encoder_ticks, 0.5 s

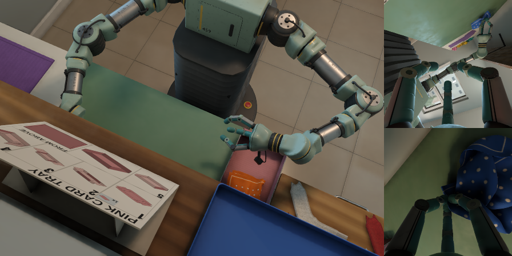R joints 86 29 -90 55 -108 67 -22, 741 -214 45, 43 24 -87, -76 -43 -49, 0, tips 0 -8 147, 8 4 147, -5 2 147. L joints 78 71 -79 108 -47 65 -2, 435 192 188, 2 -94 -34, 100 2 0, 44, tips 0 30 147, 26 -15 147, -26 -15 146. Torso joints 249. Base. Camera 877 241 1191, -36 -15 -92, -44 90 3
3031,2376,1020,2673,817,2810,1796,0,0,-8,147,8,4,147,-5,2,147,2937,2858,1148,3275,1516,2788,2024,44,0,30,147,26,-15,147,-26,-15,146,249,0,0,2048

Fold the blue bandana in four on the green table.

3077,2432,997,2882,750,2841,1962,34,0,19,129,-24,-14,120,25,-14,119,2937,2858,1148,3274,1515,2789,2024,44,0,30,147,26,-15,147,-26,-15,146,249,0,0,2048
